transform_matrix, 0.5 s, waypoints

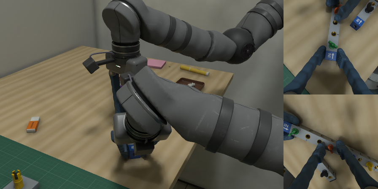R 629 -87 843, 0 0 -100, 62 -79 0, 27. L 624 24 820, 2 -59 -81, -100 -3 0, 24. Camera 686 507 1207, -14 -88 -46, -99 15 1
right matrix: 0.787 0.617 0.003 0.629 0.617 -0.787 0.000 -0.087 0.002 0.002 -1.000 0.843; gripper: 0.027
left matrix: 0.024 -1.000 0.019 0.624 -0.810 -0.031 -0.586 0.024 0.586 -0.001 -0.810 0.820; gripper: 0.024

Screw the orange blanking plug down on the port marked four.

right matrix: 0.794 0.608 0.004 0.629 0.608 -0.794 0.000 -0.086 0.003 0.002 -1.000 0.843; gripper: 0.029
left matrix: 0.026 -0.999 0.019 0.624 -0.810 -0.032 -0.586 0.024 0.586 0.000 -0.810 0.821; gripper: 0.046
